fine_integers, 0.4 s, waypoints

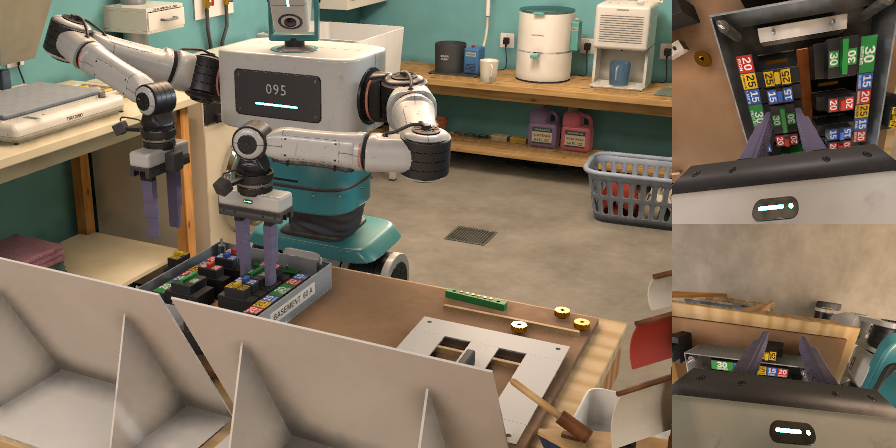R 351 -143 112, 1 0 -100, -100 0 -1, 58. L 408 111 74, 0 0 -100, 1 -100 0, 41. Base. Camera 1746 979 749, -83 -44 -34, -46 89 -1
35141,-14346,11190,-22137,22230,-63,5817,40809,11101,7446,-31396,-174,-11,4144,0,0,0

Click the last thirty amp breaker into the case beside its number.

35304,-14343,11188,-22151,22242,-35,5817,40849,11024,7747,-31453,-184,-27,3145,6,-6,-1
